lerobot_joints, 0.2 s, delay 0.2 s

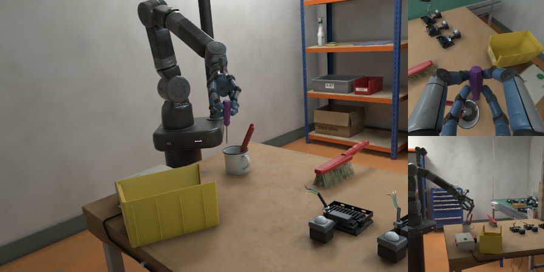R joints 58 11 101 127 95 -33 49, 485 247 238, 78 13 -62, -29 -79 -53, 31, tips 0 -24 146, 26 -1 145, 2 24 145, -23 -2 146. Camera 1679 313 500, -95 -12 -28, -9 99 -11
{"j1.pos": 58.0, "j2.pos": 11.3, "j3.pos": 101.1, "j4.pos": 127.3, "j5.pos": 95.4, "j6.pos": -33.5, "j7.pos": 49.2, "grip.pos": 21, "thumb_x.pos": 0.0, "thumb_y.pos": -23.7, "thumb_z.pos": 145.7, "index_x.pos": 25.9, "index_y.pos": -1.0, "index_z.pos": 145.5, "middle_x.pos": 2.2, "middle_y.pos": 23.6, "middle_z.pos": 145.5, "ring_x.pos": -23.5, "ring_y.pos": -1.9, "ring_z.pos": 145.6}

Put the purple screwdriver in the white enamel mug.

{"j1.pos": 45.5, "j2.pos": 11.7, "j3.pos": 88.4, "j4.pos": 129.4, "j5.pos": 90.6, "j6.pos": -33.2, "j7.pos": 55.8, "grip.pos": 11, "thumb_x.pos": 1.0, "thumb_y.pos": -13.4, "thumb_z.pos": 141.5, "index_x.pos": 10.7, "index_y.pos": -9.4, "index_z.pos": 139.2, "middle_x.pos": -6.9, "middle_y.pos": 6.6, "middle_z.pos": 137.5, "ring_x.pos": -7.5, "ring_y.pos": 5.6, "ring_z.pos": 138.1}
